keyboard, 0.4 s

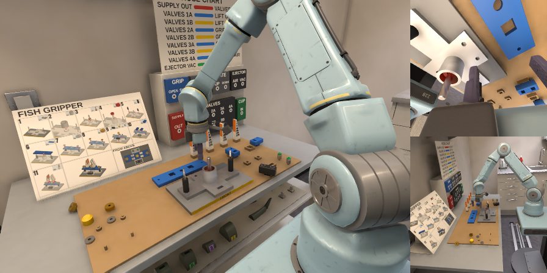R -34 319 632, 1 100 -1, -19 1 98, 71. Base. Camera 410, -2 37 93, 100 6 0

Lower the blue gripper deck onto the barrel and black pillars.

> a45 f35 w5 q21
